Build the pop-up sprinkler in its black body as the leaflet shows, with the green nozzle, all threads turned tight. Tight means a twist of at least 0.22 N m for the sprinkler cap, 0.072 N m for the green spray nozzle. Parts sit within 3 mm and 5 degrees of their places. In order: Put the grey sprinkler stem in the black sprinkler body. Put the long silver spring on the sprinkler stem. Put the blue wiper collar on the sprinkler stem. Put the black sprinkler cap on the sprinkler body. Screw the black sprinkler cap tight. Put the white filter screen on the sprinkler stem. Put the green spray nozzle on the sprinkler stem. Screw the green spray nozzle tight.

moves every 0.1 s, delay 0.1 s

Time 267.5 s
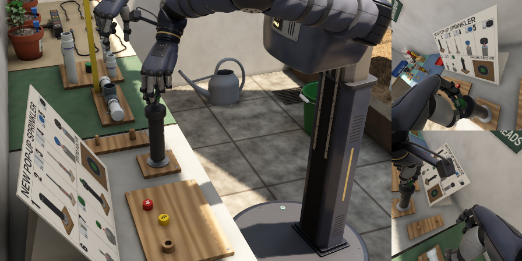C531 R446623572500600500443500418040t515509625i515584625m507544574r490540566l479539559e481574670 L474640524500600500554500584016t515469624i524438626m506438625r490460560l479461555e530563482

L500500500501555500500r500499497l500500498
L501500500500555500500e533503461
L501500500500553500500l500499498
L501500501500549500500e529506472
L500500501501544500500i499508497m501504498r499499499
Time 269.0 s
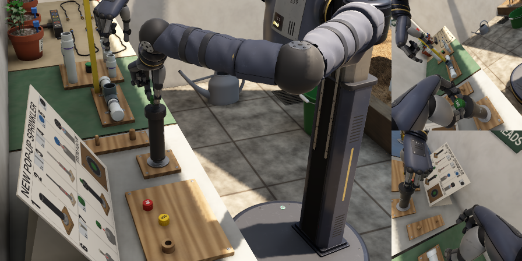C531 R446623572500600500443500418040t515509625i515584625m507544574r490540566l479539559e481573670 L474640523500600500515500401016t515470624i524439625m506439625r490457556l478459551e543594460

L501500501500556500500
L501500500500556500500e463497540
L501500500499555500500
L500499500499555501500e468490544
Re500501499 L500499501499556501500i498506498m501502499e473481543
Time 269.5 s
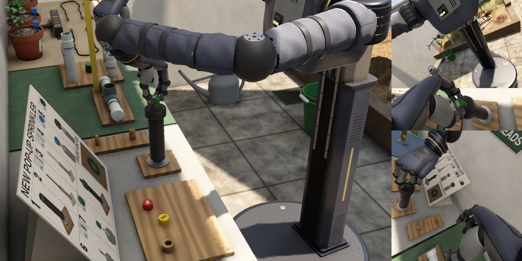C531 R446623572500600500443500418040t515509625i515584625m507544574r490540566l479539559e481573670 L475640524500600501424501435016t516471624i524439625m506440624r490457556l478459551e525594481

L500499500499555500500e479472541
L500499499498553500500e485469536
L500499499498544501500e491473526
L501499499498533501500e496479516
L500499499499519501500t499488497
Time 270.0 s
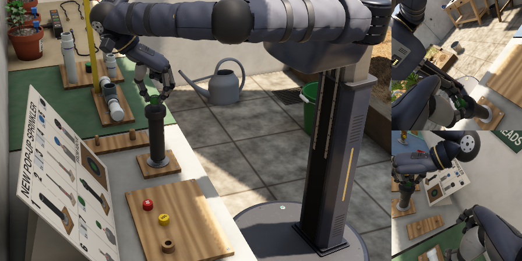C531 R446623572500600500443500418040t515509625i515584625m507544574r490540566l479539559e481573670 L475640524500600501401500513016t517470624i524439625m507439624r490457556l478459551e518581496

hold
hold
hold
Lt500494499i499503499m500502500
L500500499499499500500t501500500i500501500m500501500
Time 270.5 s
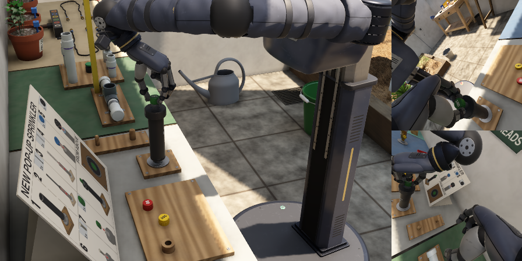C531 R446623572500600500443500418040t515509625i515584625m507544574r490540566l479539559e481573670 L474640524500600500402500519017t516470624i524438625m507439625r490457556l478459551e518580497

L500500499499495500500t500502500i500499500m500499500
L501500500500490500500t500503500i500497500m500497500
L500500500500479500500t500503500i500496500m500496500
L500500499500468500500t500503500m500496500
L500500499500457500500t500501500i500496500m500496500r500500503l500501501e509503478
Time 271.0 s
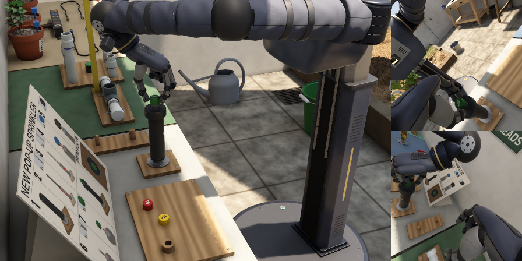C531 R446623573500600500443500418040t515509625i515584625m507544574r490540566l479539559e481573670 L475640524500600500401500490025t516474624i524434625m507434625r490457556l478459551e519583494

L500500499500450501500t499501500r500501503l501502505
L501500499500447500500r500502507l500501504
L501500499501446500500m500499500r500501504l500501503
L501499499501446501500l500500502
L501499500500446501500r500500502e536492457
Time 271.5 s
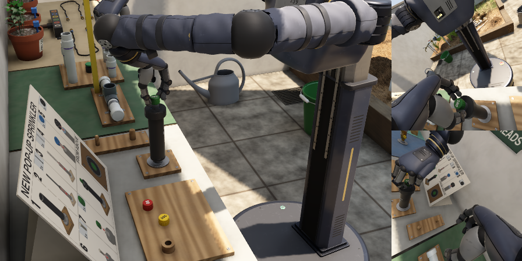C531 R446623572500600500443500418040t515509625i515584625m507544574r490540566l479539559e481573670 L474640523500600499451500413029t515475624i524431625m507431625r490459562l478461556e530584474

L501499500500446500500l501500502
L500500501500447500500r500500502e535482470
L500500500500448501500r500500502l501500502e534473477
L501500500500449501500
L501499501501454501500e520456500
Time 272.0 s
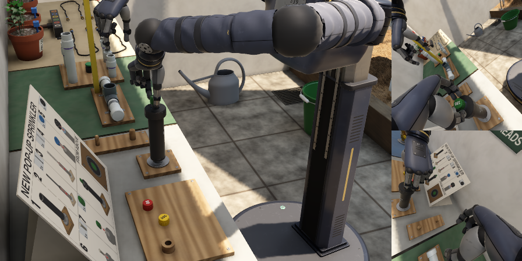C531 R446623572500600500443500418040t515509625i515584625m507544574r490540566l479539559e481573670 L474641523501600499544499410029t515475624i524431625m507431625r490459565l479461559e547572460

L501499502501460501500r500501501
L500500501500465501500e501437534
L500500501500473500500
L500499500500480500500
L500500499500484500500e494465540
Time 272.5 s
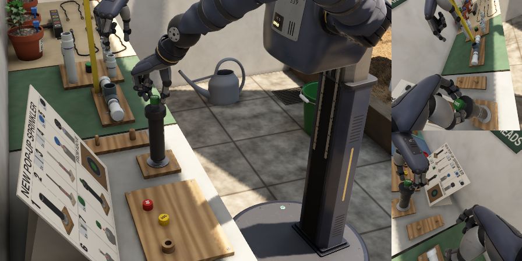C531 R446623573500600500443500418040t515509625i515584625m507544574r490540566l479539559e481573670 L475640524500600500586500449029t515475624i524431625m507431625r490460566l479461559e548544476

L500499499500486500500e496476531
L500500500500486500500e497487519
L500500500500486500500
L500500500500485500500
L500500500500480500500
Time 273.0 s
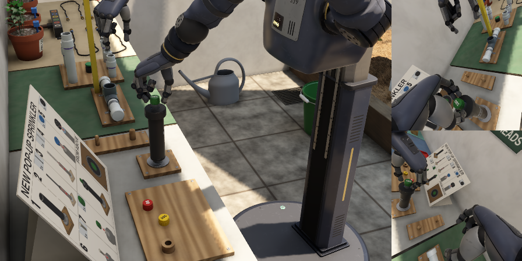C531 R446623572500600500443500418040t515509625i515584625m507544574r490540566l479539559e481573670 L475640524500600500596500472029t515475624i524431625m507431625r490460566l479461559e547538484

L500500500500468500500
L499499500500458500500e488517494
L499499501500451500500e480527495
L499500500500448500500e473532501
L500501500500446500500e468538505
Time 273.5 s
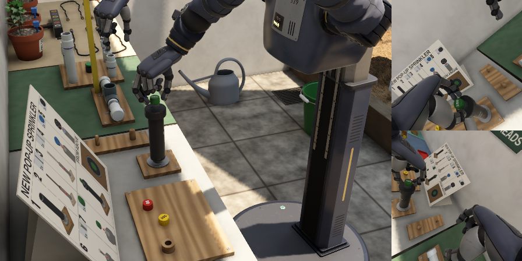C531 R446623572500600500443500418040t515509625i515584625m507544574r490540566l479539559e481573670 L474640524500600500589500546029t515475624i524431625m507431625r490460566l479460559e539549480

L501501500500446500500e467539511
L501501500500446499500
L501501501500446499500
L501500502500446499500
L501501501500446499500e481516527
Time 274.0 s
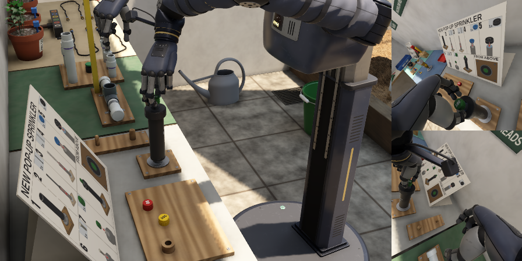C531 R446623572500600500443500418040t515509625i515584625m507544574r490540566l479539559e481573670 L474640524500600501510500600029t515475624i524431625m507431625r490460566l479460559e525563491

L500500500500447500500e483528517
L500500500499449500500e486538508
L501502499500459499500e491517511
L501502500500470499500e498478526
L500498500500482501500e501467526
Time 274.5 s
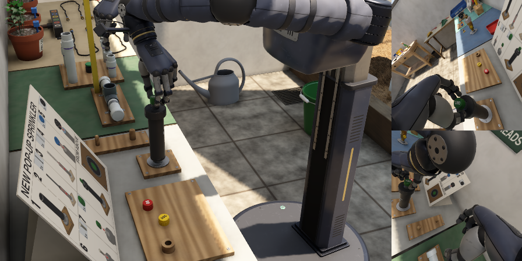C531 R446623572500600500443500418040t515509625i515584625m507544574r490540566l479539559e481573670 L475641523501600500434501575029t515475624i524431625m507431625r490460566l479460559e519570501

L500497501500492501500
hold
hold
hold
hold
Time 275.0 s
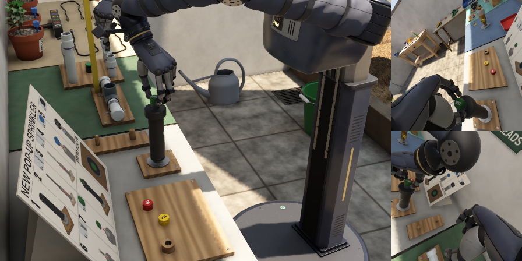C531 R446623572500600500443500418040t515509625i515584625m507544574r490540566l479539559e481573670 L474640523500600500429500570029t515475624i524431625m507431625r490460566l479460559e520565504

hold
hold
L500500500
hold
hold
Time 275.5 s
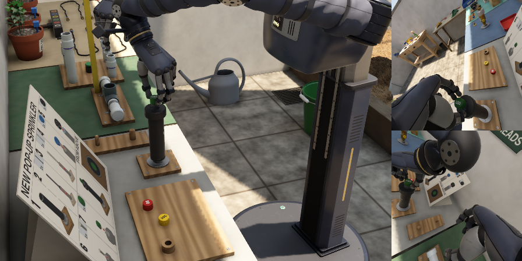C531 R446623572500600500443500418040t515509625i515584625m507544574r490540566l479539559e481573670 L475640524500600500429500570029t515475624i524431625m507431625r490460566l479460559e520566504

hold
Lt500495500i500505500m499504500
hold
L500500500500502500500i500505500m500504500
L500500500500505500500t500496500i500505500m500504500e500503496
L500499500500514500500t500496500i500506500m500504500e501506490
L501500499500525500500t500501500i500500499m500504500e502508484
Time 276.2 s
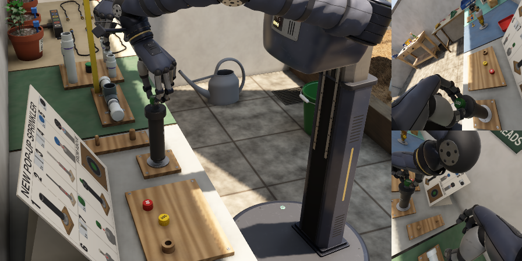C531 R446623572500600500443500418040t515509625i515584625m507544574r490540566l479539559e481573670 L474640524500600500433500574019t515471625i524437626m506437625r490460566l479460559e520567502

L501500499500538500500m500505500e506505478
L500500500500548500500t500494499i499505499m500500499
L500500501500553500500t500488497i499508499m500501499r500499498l500500499
L500500501500555501500t501486497i499509499m500504498r500500497l500500497
L500500500500555500500t502488497i499509498r500500497l501500497
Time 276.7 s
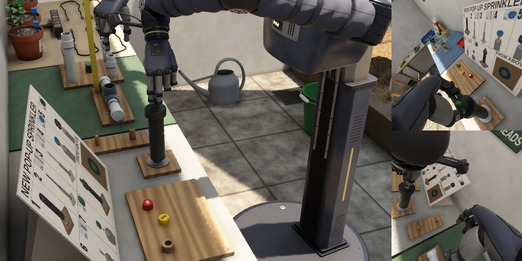C531 R446623572500600500443500418040t515509625i515584625m507544574r490540566l479539559e481573670 L475640524500600500507500600016t514469624i524437626m506439625r490460565l479460558e525564490

L500500500500554500500i498509497m500506498r500500497
L500500500500554500500r500500497l501499498
L500500501501555500500i498509497r500500497l500500498
L500500501501555500500e533504461
L500500501500554500500t503489497m500505498r500499497l500500498
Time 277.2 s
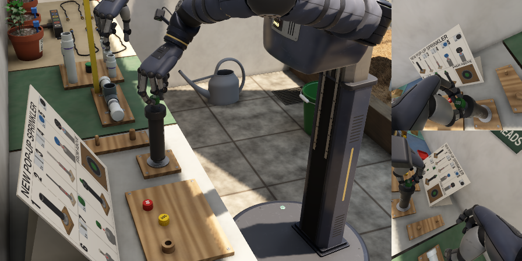C531 R446623572500600500443500418040t515509625i515584625m507544574r490540566l479539559e481573670 L475640523500600500588500547016t514469624i524438626m506439625r490460560l479460554e540563469

L500500502500549500500
L500500502500544500500e522505480
L501501502501540500500r500499498l500499498
L501500502501536500500
L501500502501533500500
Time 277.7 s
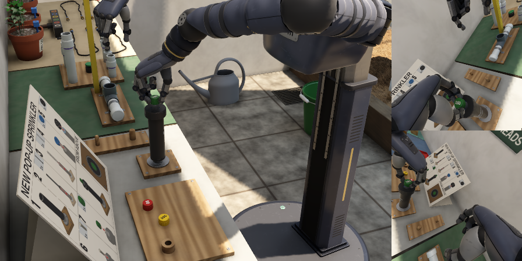C531 R446623572500600500443500418040t515509625i515584625m507544574r490540566l479539559e481573670 L474640523500600500594500467016t514469624i524438626m506439625r490459557l478459552e550567459

L501500502500533500500t504488497r500499499l500499499
L501500502500535500500e499541489
L501500502500537500500e494556492
L501500501501539499500e490557499
L501500501500545499500e479545512
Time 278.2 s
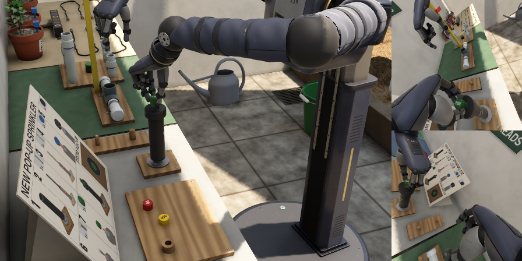C531 R446623572500600500443500418040t515509625i515584625m507544574r490540566l479539559e481574670 L474640523499600499556500417016t515470625i524439626m506440625r490458556l478458551e548587456

L501500501500552499500
L501500502500555500500
L501500502500555500500e462505536
L501500501500555500500e464494539
L501500501500555500500m500503498r499499500
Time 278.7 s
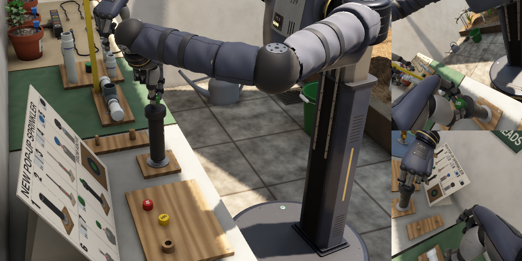C531 R446623572500600500443500418040t515509625i515584625m507544574r490540566l479539559e481573670 L474641524500600500465500406016t516470625i524439626m506440625r490458556l478458551e531595472

L501500500499555500500e468490544
L501500500499556500500e473482544
L501500500499556500500e479474541
L501500500499553501500m499502499e484470535
L500499500498544501500e491475526
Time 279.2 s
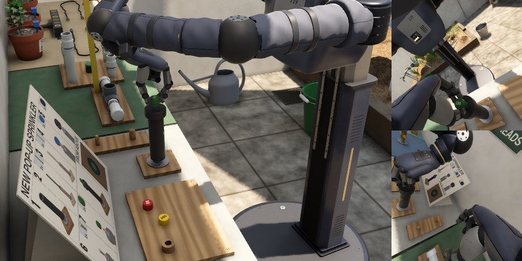C531 R446623572500600500443500418040t515509625i515584625m507544574r490540566l479539559e481573670 L475641524500600501402501479016t517471625i524439626m506440624r490457556l478458550e519585493

L500499499498533500500e496483517
L500500499499518500500
hold
L500500499499501501500
Lt500487496i498509497m501501500
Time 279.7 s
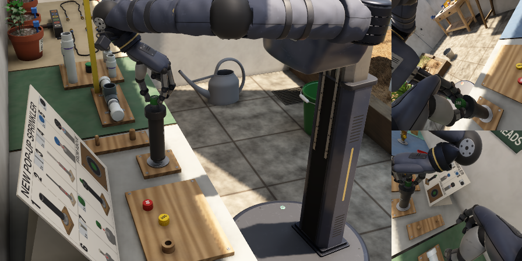C531 R446623572500600500443500418040t515509625i515584625m507544574r490540566l479539559e481573670 L475641524500600501402500519016t517470625i524439626m505440624r489457556l478458550e518581497

Lt500490497i499507498
Lt500497499i500502499m500501500
L500500499500499500500t501501500i500499500m499500499
L500500499500496500500t501502500i500498500m499498499
L500500500500490500500t501503500i500497500m500497500
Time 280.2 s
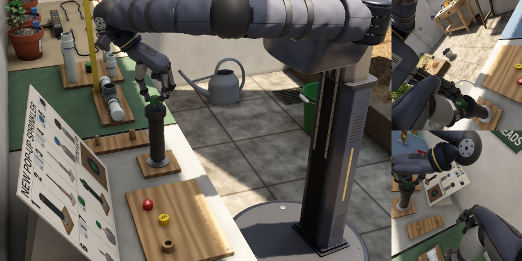C531 R446623572500600500443500418040t515509625i515584625m507544574r490540566l479539559e481573670 L475641524500600500402500518018t516472625i525437626m505439624r489457556l478458550e518581497

L500500500500479500500t500504500i500496500m500495500
L500500500500467500500t499504500i499494500m500495501r500502503l501502504e506504486
L501500499500457500500t499502500m500495501r500502506l500501503
L501500499500450500500i499498500m501497501r500501504l501502505
L501500499500447500500t499500500
